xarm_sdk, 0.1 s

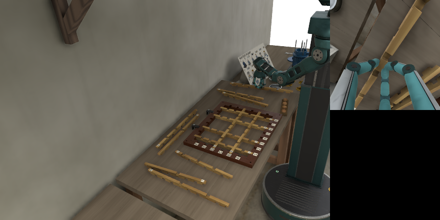R -258 -437 36, 0 0 -100, 100 7 0, 8, tips 0 -23 152, 6 3 148, -6 3 148. Base. Camera 1627 163 1072, -65 -55 -52, -58 81 -12
arm.set_servo_cartesian([-258.4, -436.6, 36.1, 179.8, 0.3, 93.8])
arm.set_gripper_position(45)
arm.move_thumb(0.0, -23.0, 152.4)
arm.move_index(5.8, 3.3, 148.5)
arm.move_middle(-6.0, 3.5, 147.8)
base.move(0.0, 0.0, 0.0)

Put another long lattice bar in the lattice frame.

arm.set_servo_cartesian([-245.9, -438.2, 66.0, 180.2, -0.1, 95.8])
arm.set_gripper_position(125)
arm.move_thumb(0.0, 13.0, 129.4)
arm.move_index(-18.2, -15.7, 124.5)
arm.move_middle(17.0, -13.5, 125.6)
base.move(0.2, 0.0, 0.0)
